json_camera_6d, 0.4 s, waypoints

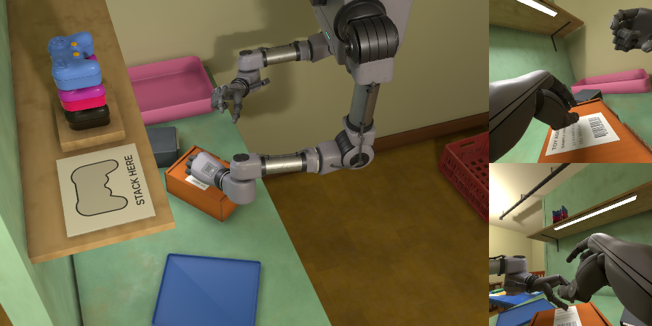R -53 -146 1739, -6 89 -45, -65 -38 -66, 32, tips 15 14 124, 23 78 125, 5 44 74, -11 40 66, -27 37 59. L -127 7 1734, -26 8 96, 75 64 15, 11, tips 15 -34 124, 22 -60 125, 5 -61 126, -12 -61 122, -31 -62 110. Base. Camera 1382, 1 -69 -72
{"right": {"position": [-0.053, -0.146, 1.739], "rotation": [0.756, -0.253, -0.603, -0.651, -0.380, -0.657], "gripper": 0.032, "thumb": [0.015, 0.014, 0.124], "index": [0.023, 0.078, 0.125], "middle": [0.005, 0.044, 0.074], "ring": [-0.011, 0.040, 0.066], "little": [-0.027, 0.037, 0.059]}, "left": {"position": [-0.127, 0.007, 1.734], "rotation": [0.603, -0.764, 0.228, 0.753, 0.640, 0.153], "gripper": 0.011, "thumb": [0.015, -0.034, 0.124], "index": [0.022, -0.060, 0.125], "middle": [0.005, -0.061, 0.126], "ring": [-0.012, -0.061, 0.122], "little": [-0.031, -0.062, 0.110]}, "base": [0.000, 0.000, 0.000]}

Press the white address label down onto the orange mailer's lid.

{"right": {"position": [-0.053, -0.147, 1.738], "rotation": [0.757, -0.255, -0.601, -0.650, -0.384, -0.656], "gripper": 0.032, "thumb": [0.015, 0.014, 0.124], "index": [0.023, 0.078, 0.125], "middle": [0.005, 0.044, 0.074], "ring": [-0.011, 0.040, 0.065], "little": [-0.027, 0.037, 0.059]}, "left": {"position": [-0.126, 0.029, 1.758], "rotation": [0.604, -0.764, 0.228, 0.752, 0.641, 0.153], "gripper": 0.013, "thumb": [0.015, -0.033, 0.124], "index": [0.021, -0.060, 0.126], "middle": [0.005, -0.061, 0.126], "ring": [-0.012, -0.061, 0.122], "little": [-0.032, -0.062, 0.110]}, "base": [0.000, 0.000, 0.000]}
